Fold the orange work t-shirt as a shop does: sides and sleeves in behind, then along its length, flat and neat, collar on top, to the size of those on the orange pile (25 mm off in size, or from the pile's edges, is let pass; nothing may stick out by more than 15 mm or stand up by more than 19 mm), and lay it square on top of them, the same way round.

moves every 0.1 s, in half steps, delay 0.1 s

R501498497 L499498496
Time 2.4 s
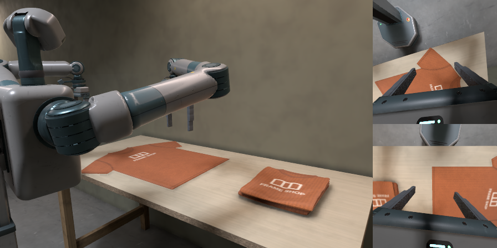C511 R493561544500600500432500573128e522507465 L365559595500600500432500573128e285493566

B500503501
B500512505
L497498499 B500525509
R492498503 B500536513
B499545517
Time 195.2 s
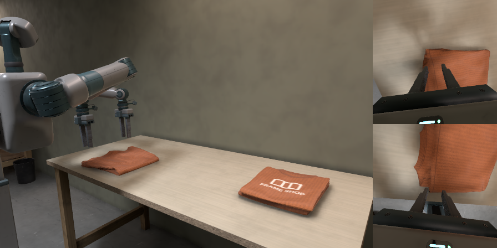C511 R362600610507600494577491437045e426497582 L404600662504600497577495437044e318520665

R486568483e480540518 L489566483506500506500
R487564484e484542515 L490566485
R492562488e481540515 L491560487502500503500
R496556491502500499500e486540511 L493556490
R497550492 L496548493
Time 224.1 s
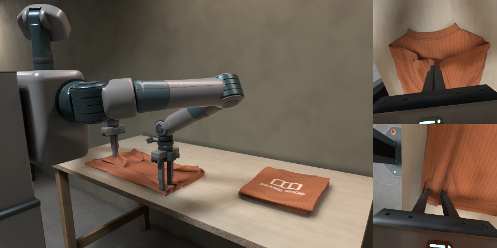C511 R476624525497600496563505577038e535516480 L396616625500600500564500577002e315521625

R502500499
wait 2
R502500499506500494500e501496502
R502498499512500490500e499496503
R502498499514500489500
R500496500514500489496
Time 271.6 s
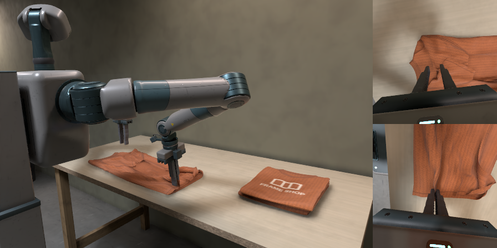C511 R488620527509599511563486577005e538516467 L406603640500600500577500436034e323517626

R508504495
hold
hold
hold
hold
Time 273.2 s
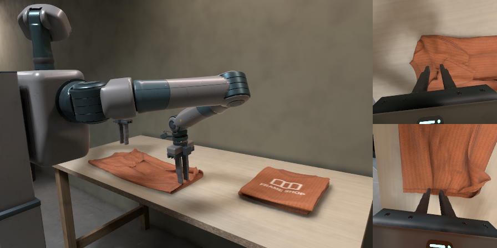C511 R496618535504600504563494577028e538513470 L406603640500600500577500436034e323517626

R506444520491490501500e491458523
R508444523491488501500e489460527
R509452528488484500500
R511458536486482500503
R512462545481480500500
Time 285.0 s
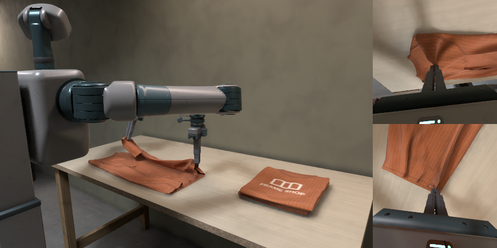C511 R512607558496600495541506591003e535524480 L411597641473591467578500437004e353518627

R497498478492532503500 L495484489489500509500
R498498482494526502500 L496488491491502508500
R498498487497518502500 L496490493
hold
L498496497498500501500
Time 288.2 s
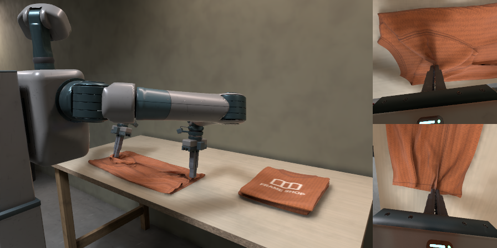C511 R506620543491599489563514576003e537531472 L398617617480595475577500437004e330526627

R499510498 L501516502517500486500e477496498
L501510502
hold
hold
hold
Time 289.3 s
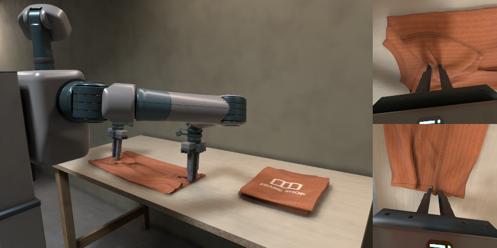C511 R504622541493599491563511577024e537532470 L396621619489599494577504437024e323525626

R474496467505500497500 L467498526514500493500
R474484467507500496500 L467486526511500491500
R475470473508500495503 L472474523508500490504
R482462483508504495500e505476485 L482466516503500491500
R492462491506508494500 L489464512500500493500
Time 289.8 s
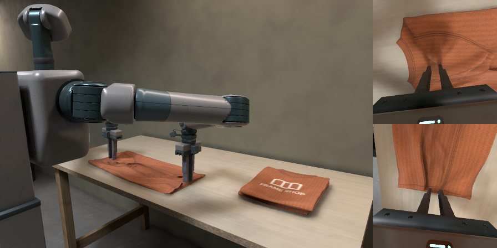C511 R499619536497600496564505577027e538530464 L390619624495600503577506437028e312523624

R498464497504514495500 L495464508497500495500
R501464502504516495503 L497466507495500496500
R502466503505520497500 L501466509495500496500
R501468502503522498500 L500466512497500495503
R502472503502526499500 L502468513
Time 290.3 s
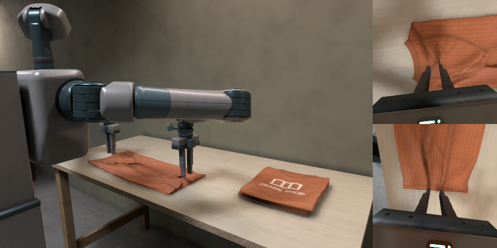C511 R499612536500600500572500570030e539526463 L390612627499600501577501437028e308521623

R504474507502528499500 L503472515
R507476510500532500500 L508474519
R510476515500536500503 L513474523
R512478518500540500500 L516474528
R513480520500544500500 L518474531500500500503
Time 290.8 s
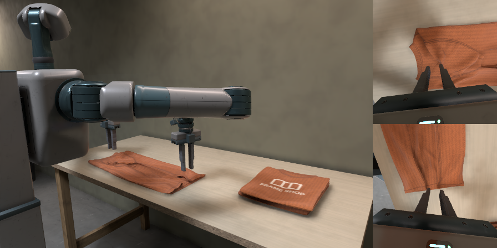C511 R500606538500600500586500551033e539524464 L391606631500600500578500437031e308519623

R513482523500546500500 L518476536
R515482526500548500500 L520478535
R516486528502548499500 L521482536e532490508
R519488528502548499500 L522486538e534492509
R517492527500548500500 L521490536e534494509
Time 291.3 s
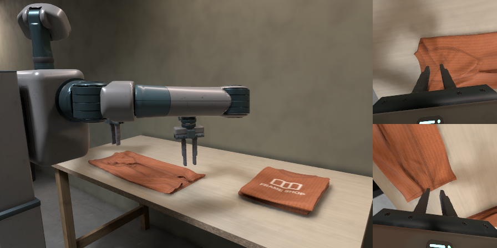C511 R504603544500600500598500519033e538524467 L395602639500600500577500437034e313517624

R516494525500546500500 L520494535
R515498526500544500500 L519498533
R514500525502542499500 L518500531
R515502526502542499500 L517502530
R516504525502542499500 L517504530
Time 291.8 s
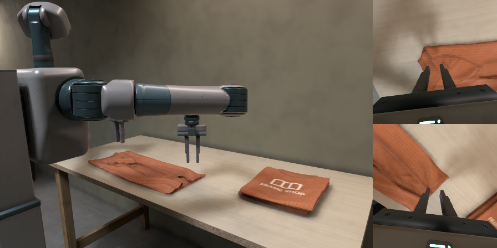C511 R507603550500600500599500486033e537524471 L400601647500600500577500437034e319517625

R516506525500540500500 L517506530
R515506523500538500500 L519508528
R514506525500536500500 L517510527
R514508525502536499500e493502526 L516510525
R514510525502534499500 L515512523e532506505
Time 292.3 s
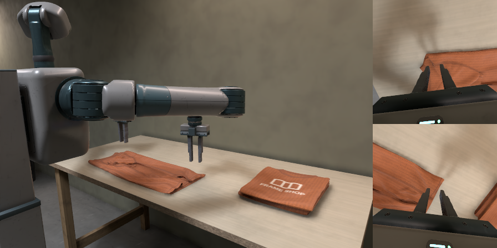C511 R510604555500600499591500458033e536525476 L403604653500600500578500437034e324519626

R514510522502534499500 L514514525
R514510522502530499500 L514512525
R512512518500528500500 L513514520
R508508512 L509510513
R503504505500510500500
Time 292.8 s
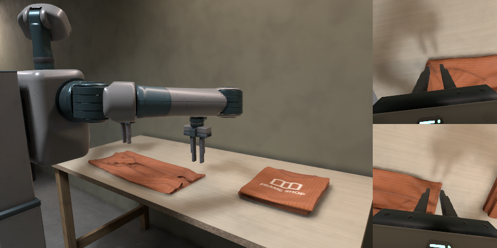C511 R513607561500600500579500439033e535526479 L406607658500600500578500437034e329520627

hold
hold
hold
R502510499 L503510498500504500500
R503524501502502499500 L504524499500508500500
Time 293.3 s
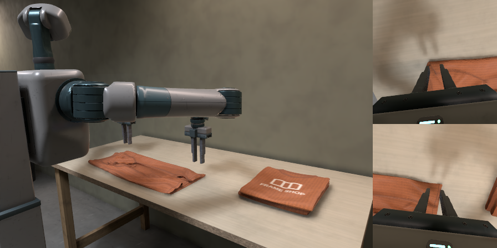C511 R513607561500600500577500436033e535527480 L407607659500600500577500437034e329520627

R504544499 L506542498500510500500
R503558501 L507554500500510500500
R502560499501502502500 L504558499501508502500
R502556499 L502556499
R501546497 L501546497502502499500
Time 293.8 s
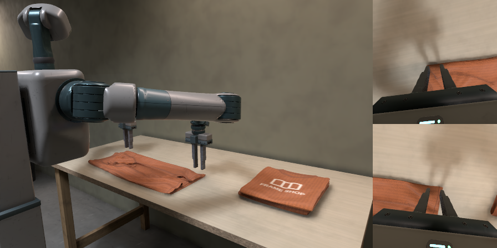C511 R514618562500600500576500435033e534533480 L408618659500600500573500432034e333526627

R499538498 L499536498e514516500
R499524498 L499524498
R499514498 L499514498
hold
R499500498 L498502497
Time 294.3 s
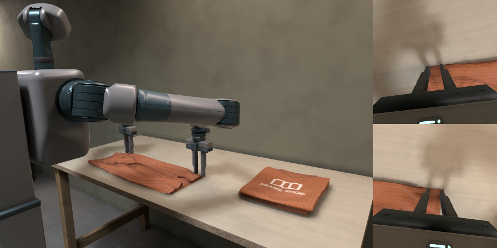C511 R514624561500600501576501435033e533536480 L408624659500600500573500431034e334528627

R499488498 L498492497
R496474501 L501476494
R481456515 L519458481
R462446534 L537446462
R442456554500502500500 L557456444
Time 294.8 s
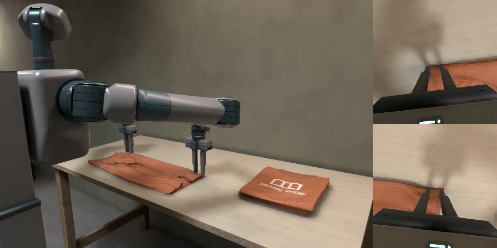C511 R513620563500600501576501435033e533533482 L410620658500600500573500432034e334525627

R432476564 L567476435
R432494564 L569496434e560496501
R439508556500502500500e463506572 L564508441e559504500
R459522536 L542520458
R478534517 L519532478
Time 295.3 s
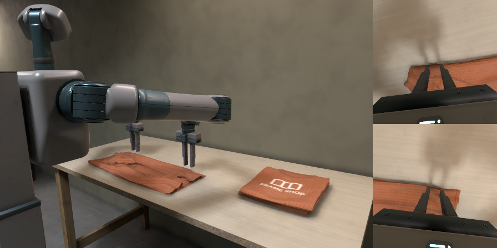C511 R500617576500600500575500434033e526533497 L423617646500600500573500431034e344525627

R489538502 L505538490
R495536496502500499500 L499536496
R497526495 L501524497
L499514498
R498506497
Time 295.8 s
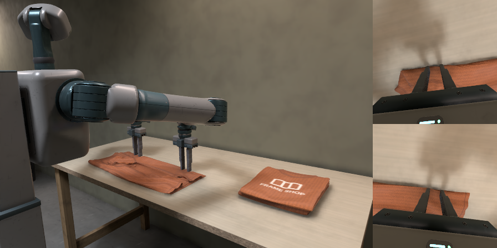C511 R498624577500600500575500434033e525537498 L425624644500600500573500432034e345528627

R498502497 L499504498
R501490497 L499492498
R497474499 L502478496
R481456515 L517460479
R461446535 L536448460
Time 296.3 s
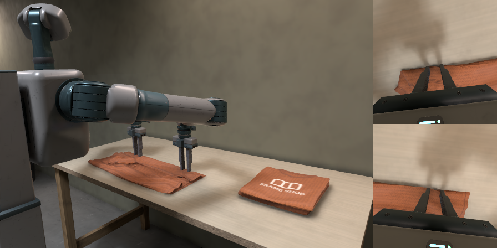C511 R497622577500600501575500434033e525535498 L425622644500600500573500432034e345527627

R441456553500498500500 L553456439e551478498
R432476564 L564474430
R433494565 L566494429
R440508558500498500500 L559508437
R459522536 L538522456
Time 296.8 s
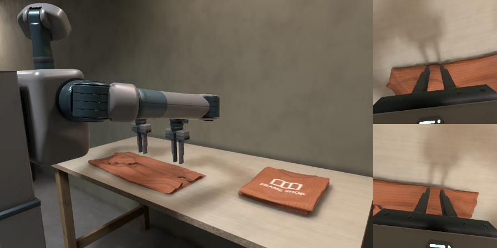C511 R485616589500600500576500435033e516534512 L437616632500600500573500432034e356525626

R479534516 L518534476
R490540499 L505538490
R493536493 L501534494
R496524493 L501524497
R497514495 L499514498
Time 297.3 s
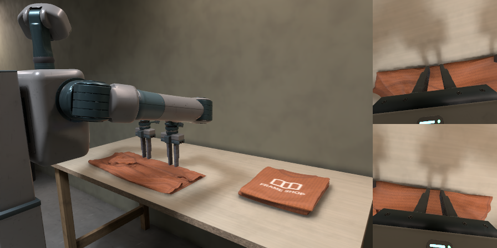C511 R481623592500600500576500435033e513538514 L440623628500600500573500432034e359529625

hold
R498502497
R499490496 L499492498
R499476496 L499478498e506482501
R501460497 L499462498e504474502
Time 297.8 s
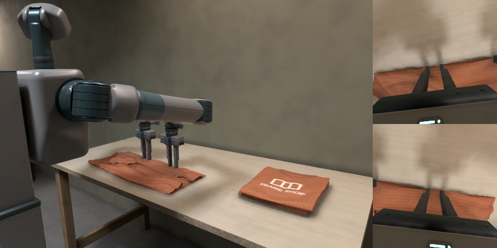C511 R481623591500600501576500435033e513538514 L440623628500600500573500431034e359529625

R499452498 L499452498e504474502
R499462498 L499460498
hold
R501492497 L499492498
hold
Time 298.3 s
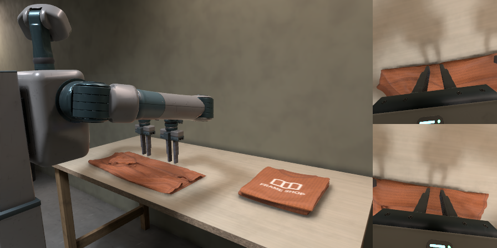C511 R481617591500600501576500435033e514535514 L440617628500600500573500431034e358525626

hold
hold
hold
R482492488
R465486475
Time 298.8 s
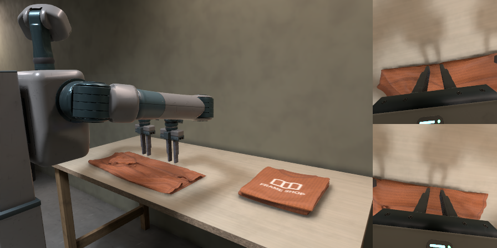C511 R481616591500600500576500435033e514535514 L440617628500600500573500431034e358525626

R447480466
R437480458500502500500 L499498498500498500500
R426482453e498492504
R420484447e498492504 L502498496
R414488444500502500500 L511498488
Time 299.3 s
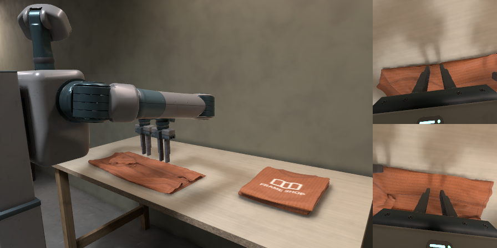C511 R467613583501600501576500434033e515532513 L440617628500600500573500432034e358525626

R410492442 L519498478500498500500
R406494440498502501500 L527498473
R405496438498502501500 L531498470
R403500439498502501500 L533498469
R406504440 L531498468500498500500
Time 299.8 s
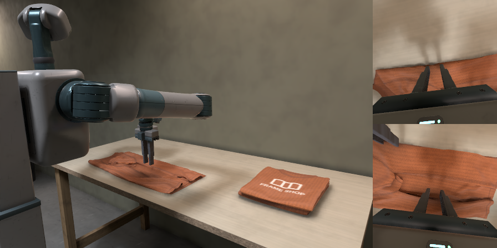C511 R447612571501600501574500433033e512534517 L446617623500600500574500433034e363525625

R410508442498504501500 L531498468
R414512444 L530498469
R418514448e465524527 L533498469
R425516451e465522527 L533498469502498499500
R434518457500502500500e469518525 L533498469
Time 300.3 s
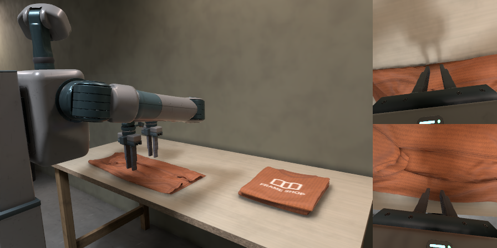C511 R429614559501600500573500432033e505538523 L452617617500600500575500434034e370526623

R444522462e470526520 L529500471
R462530475e480526510 L520514480
R482538488e490532499 L510530486
R498540501e498528494 L502540492
R507536507 L498536494500500500500
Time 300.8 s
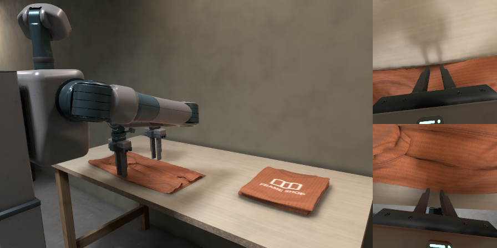C511 R422621555501600500573500431033e500544526 L456621613500600500575500434034e375529621

R507524507 L498524497
R505514504 L498514497
hold
R502500499 L499502498
R502490499 L499492498
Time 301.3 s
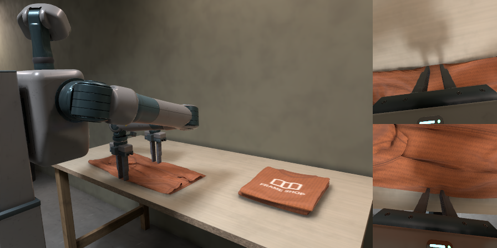C511 R423624556501600500573500431033e500546525 L456624613501600500575500434034e375531621

R505474497 L502476496
R519456481501498502500 L515458486
R535446458501496502500 L530446473500498500500e532470491
R552458437500492500500 L545456459
R565476427500492500500 L555474452
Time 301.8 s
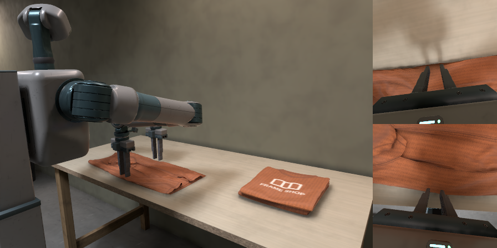C511 R428617551500600501574501433033e506541521 L460617610501600500576500435034e379526620

R565496427500492500500 L553494453501498502500
R558510436500492500500 L548508459
R538524456e534510454 L532524472500498500500
R519536478e515514476 L515536486
R509540499e502518489 L500538493
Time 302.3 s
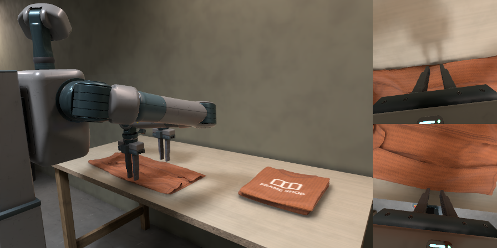C511 R438620540500600501577501437033e516541509 L469619602499600500576501436034e388529616

R508536509 L494536494
R508524509 L494524494
R506514506 L497514495
R501506502500500500500
R500500500 L498502497
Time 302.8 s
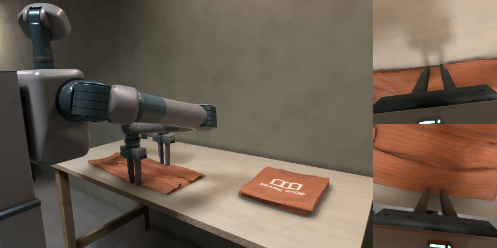C511 R440624541500600501577501437033e517544508 L469624602500600500576500436034e388532615

R500490500 L499492498
R500474500 L495476496
R504456495 L481458489
R506446491 L467444483e475462516
R505458490 L469456485500502500500
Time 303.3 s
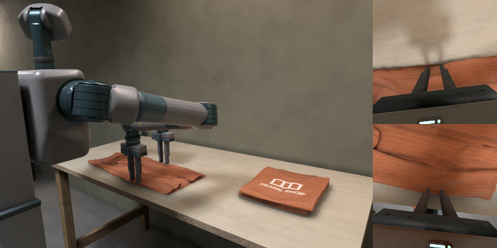C511 R441619541500600501577501437033e518540508 L466619601500600500576500435034e386528617

R503476493 L479474490
hold
hold
R500498500500498500500
L499498498
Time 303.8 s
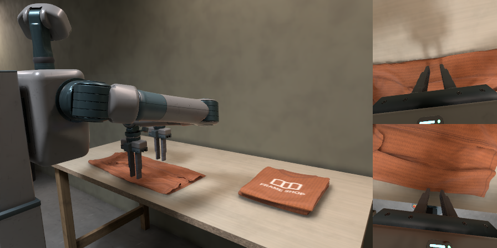C511 R441616540500600501578500437033e518538508 L464616600500600500576500435034e384526618

R499498498
hold
R504500495 L487496492
R510502489 L464490481
R516502485500498500500 L437484469500502500500
R519500481 L420482461
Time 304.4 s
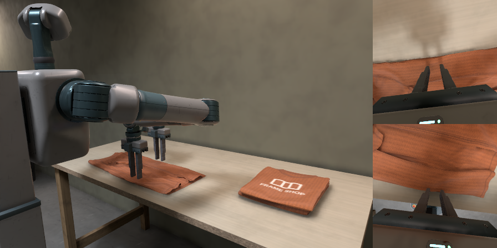C511 R442616540500600501578500437033e520538506 L461615598500600500576500435034e380525620

R522498479500496500500 L412484457500504500500
R524498478500496500500 L407486453500504500500e438486522
R528498477499496498500 L403490451500504500500
R527498475499496498500 L401494450498504501500
R527498475500496500500e523486466 L398498450498504501500
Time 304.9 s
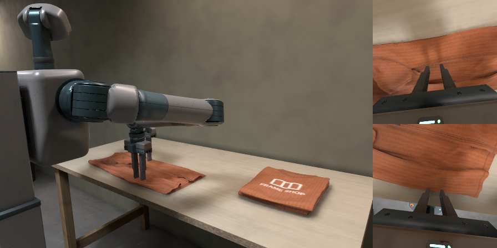C511 R447616535500600500580500439033e524537500 L442612589501600501574500433034e366522624

R527500475500496500500e524490463 L398500450499504503500
R528500477500496500500e520490465 L401504450499504503500
R525500476500496500500 L405508452
R524498478500496500500 L409512456498504501500
R522498479 L416514459
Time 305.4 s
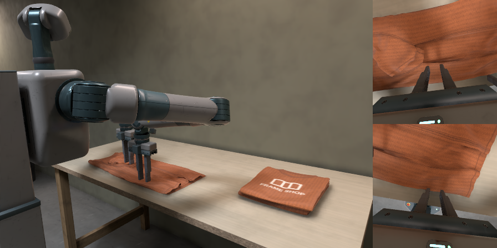C511 R453616531500600501581500442033e528536492 L421613579500600501572500431034e354524627

R520500482500498500500 L424516464
R518504484500498500500 L435518466499502503500
R514516489 L450524475501502502500
R507530493 L471534485
R505538497 L488540493
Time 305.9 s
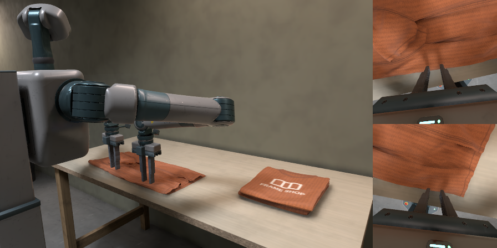C511 R457618528500600501582501443033e531537487 L407617572500600501571500429034e347529627

R503538501 L497538499
R504530502 L500530500
R502520503 L500518500
L500510500
R500504500
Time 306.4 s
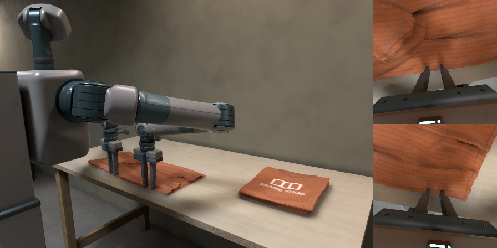C511 R458624528500600500582500443033e530541486 L407624572500600501571500429034e347533626

R500496500 L499496498
R500482500e501484504 L499484498
R511466491e509468492 L488468508
R529450474500504500500 L471450526
R550452456500506500500 L452450543
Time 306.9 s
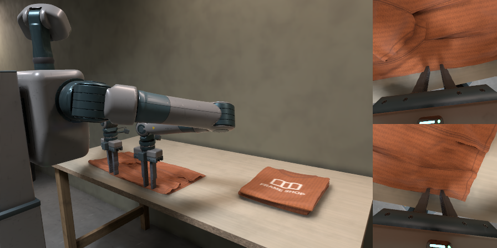C511 R459622528500600500582500443033e531539486 L407622572500600501571501429034e346531627

R567466442500510500500 L436464559500498500500e393458501
R575486439500510500500 L432486564e385470496
R572502441499510498500 L433502563498498501500
R557516456499508498500 L450516547
R533532474 L469530530500498500500
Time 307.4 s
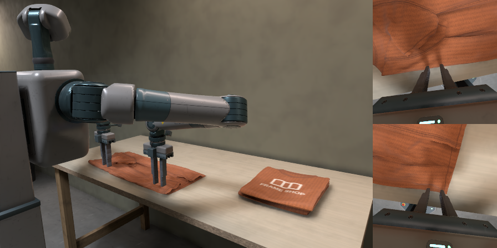C511 R473617517500600501578501438033e538533463 L393616585500600500571500430034e322524626

R514538489e499518484 L486540511
R502540496e499518498 L495540503
R499532498 L499530498
R499520498 L499520498
hold
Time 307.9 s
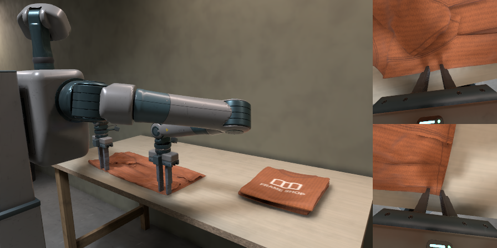C511 R476624515500600500577500437033e538536461 L391624588500600500572500430034e320527625

R499504498
R499496498 L499498498
R499484498 L499484498
R504466507 L490468507
R517450522 L473450525
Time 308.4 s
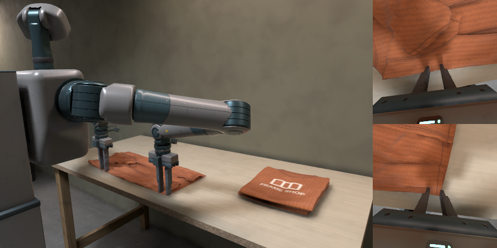C511 R476624515500600500577500437033e538536461 L391623588500600500572500430034e320527625

R520450527 L465450530
R514468522
L487486509
hold
hold
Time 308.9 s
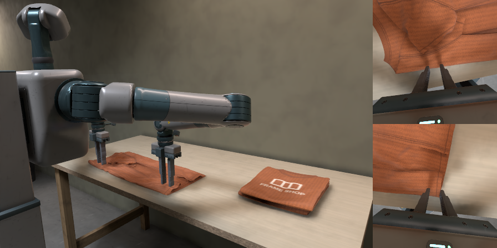C511 R479616519500600500577500437033e539531462 L386616592500600500572500430034e311522624

hold
R515496519 L474498522
R530496542e500488514 L450498547
R539500556e499488520 L435502561
R535508554e496494524 L439510556
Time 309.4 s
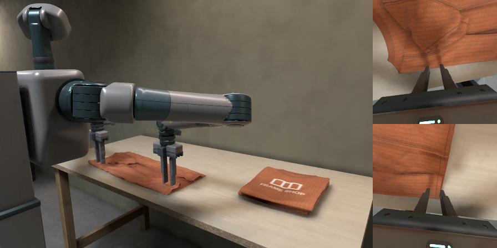C511 R482616523500600500577500437033e539529464 L381616597500600500572500431034e302521621

R523524535 L459524539
R515536519 L480534518
R509540506 L493538504
R508536505 L499534498
R505526504 L501524497
